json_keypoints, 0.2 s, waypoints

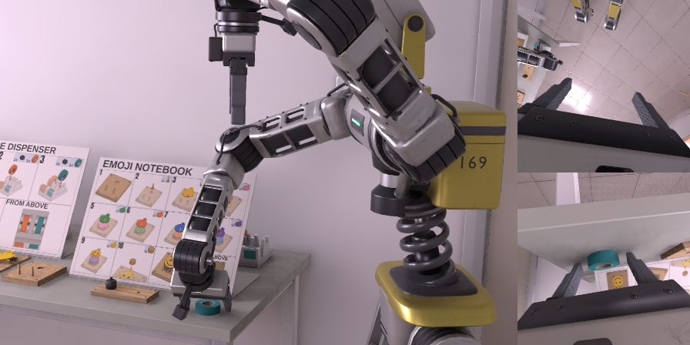R 364 -281 778, -15 -69 -71, 98 -22 0, 79. L 321 117 1242, 0 0 -100, 0 100 0, 110. Base. Camera 361 1376 1400, -6 -98 -20, -100 6 2
{"right": {"points": [382.0, -198.9, 862.7, 315.4, -270.7, 777.5, 412.1, -292.2, 777.5]}, "left": {"points": [320.7, 117.4, 1362.1, 320.7, 182.3, 1242.1, 320.7, 52.3, 1242.1]}, "base": [0.0, 0.0, 0.000]}

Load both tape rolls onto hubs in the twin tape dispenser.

{"right": {"points": [382.8, -199.5, 863.4, 333.1, -274.4, 777.8, 394.7, -288.7, 777.9]}, "left": {"points": [320.4, 117.5, 1362.2, 320.4, 182.5, 1242.2, 320.4, 52.5, 1242.2]}, "base": [-0.3, 0.0, 0.000]}
